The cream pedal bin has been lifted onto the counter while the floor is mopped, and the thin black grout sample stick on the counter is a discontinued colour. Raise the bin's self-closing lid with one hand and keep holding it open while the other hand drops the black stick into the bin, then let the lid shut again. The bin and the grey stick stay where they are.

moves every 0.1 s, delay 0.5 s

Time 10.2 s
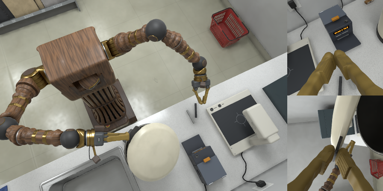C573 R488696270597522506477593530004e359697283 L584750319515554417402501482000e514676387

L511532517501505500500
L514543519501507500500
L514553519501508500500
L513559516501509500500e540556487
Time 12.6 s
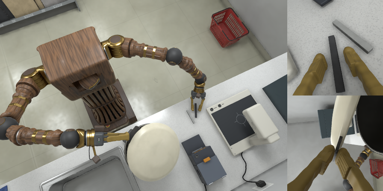C573 R488696270597522506477593530004e359697283 L593815325495557418400500506030e542728384

hold
hold
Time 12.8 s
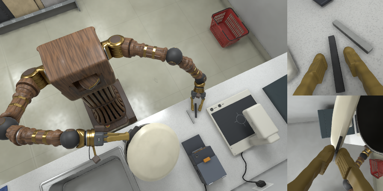C573 R488696270597522506477593530004e359697283 L593815325495557418400500506030e542728384

R499497503 L498491502
R500496503501501500500 L498481502
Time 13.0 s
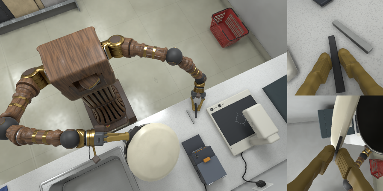C573 R488696270597522506477593530004e359697283 L593815325495557418400500506013e542728384

R501494502 L496466501
R501492502502501500500 L494452499
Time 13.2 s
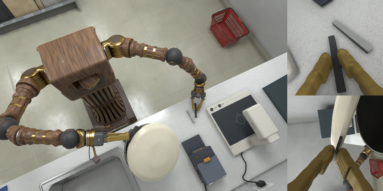C573 R488696270597522506477593530004e359697283 L593815325495557418400499506010e542728384

R502490501502501500500 L490441498499499500500e488460491
R503488500502501500500 L486435496
R504487500503502501500 L481433495498499500500
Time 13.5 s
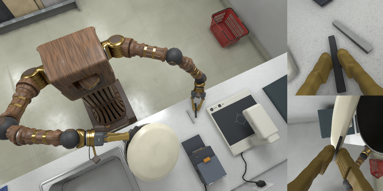C573 R488696270597522506477593530004e359697283 L593814325495557418400499506010e542728384

R505486499503502501500 L478433493
R506485498504502501500 L475434492498500500500
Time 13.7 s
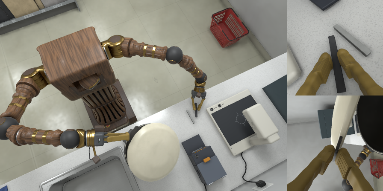C573 R488696269597522506477592531004e360697284 L593810325495557418400500506010e542724385

R507484498504502501500 L472436490498500500500e471460489
R508483498504502501500e532511500 L469438489498499500500e468462487
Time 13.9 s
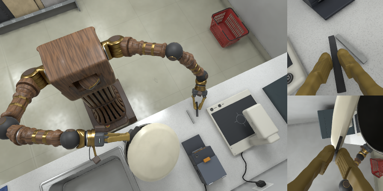C573 R489695269597523506476592532004e361696284 L591801324495557418400500505010e540715385

R508483497504503501500e534511500 L466439488498499500500
R509483497505503501500 L464441486
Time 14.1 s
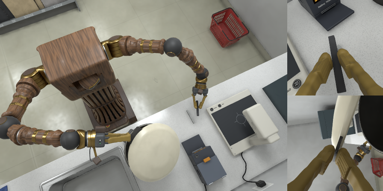C573 R490693268597524506476591534004e362696284 L589790323496556417400500504010e536705386

R509483496505503501500 L462443485498500500500
R509483496505503501500 L460446483498500500500
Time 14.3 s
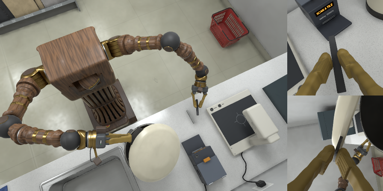C573 R491691267597525506475590536004e364695285 L585778321497555417400500504010e532696387

R509485496504503501500 L457448482498500500500
R508486497504503500500 L455451481498499500500e460479484
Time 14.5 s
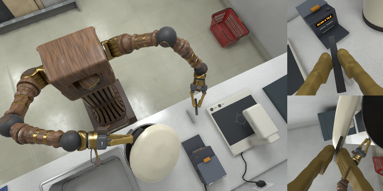C573 R492689267596526506474589538004e367694286 L581770320497555416400500504010e526687388

R507488498503503500500 L453453480498499500500e459482482
R506489499503503500500 L452456477e459485481
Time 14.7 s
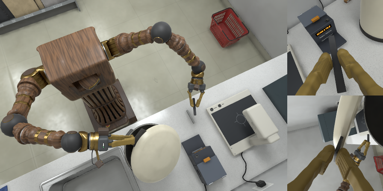C573 R494686265596527505473587541004e371694287 L574758317498554416400500502010e518679388

R505490500502503500500 L451459475498499500500e460489480
R504492501502503500500 L449462473e461492479
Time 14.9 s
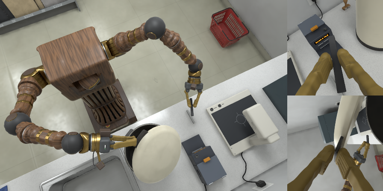C573 R496683264596528505472585545004e374694288 L568748314498553415400500502010e511673389

R503493502 L448466472498499500500e462495478
R501495502501502499500 L447470469498500500500e464498476
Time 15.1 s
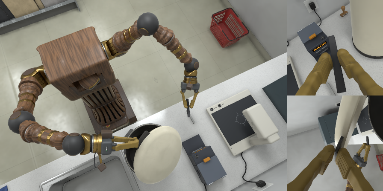C573 R498681262595530504472584547005e378693289 L560740310499552414400500501010e502668389

R500496503501502499500 L446475467498500500500e466501474
R499497504 L447480463497499500500e470505470
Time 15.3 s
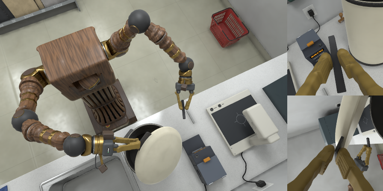C573 R499679261595530504472583549005e382692291 L552732306500551414400500501010e494663389

L448485460e473508467
L451493455e480511462
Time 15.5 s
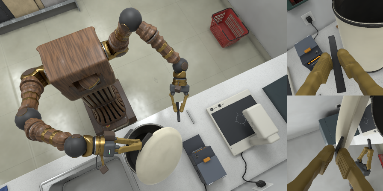C573 R500678260595531503472582550005e384692292 L546727302500550414400500500010e485661389

L455500452
L463509449e507515457
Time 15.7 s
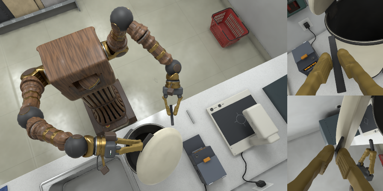C573 R501677260595531503472581551005e387692294 L535721296501549413400500499010e476659388

L473518450e520517455
L483521457e532518458
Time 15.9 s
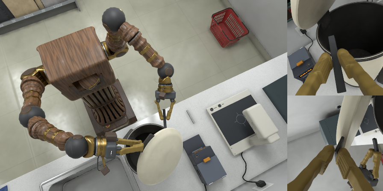C573 R502677259595532503472581552005e388692294 L526717289501548412400500499010e469659386

L492520468e533518462
L497514481
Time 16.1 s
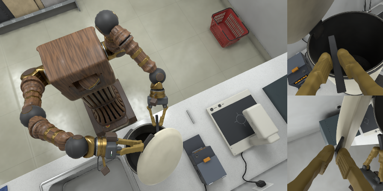C573 R502676259595532503472581552005e388692295 L517715282502548412400500498010e462659383

L500508492499500500500
hold
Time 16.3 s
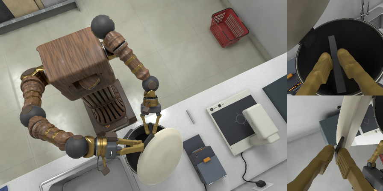C573 R502676259595531503472581552005e388692295 L510716272502548412400500498010e460661378

hold
hold
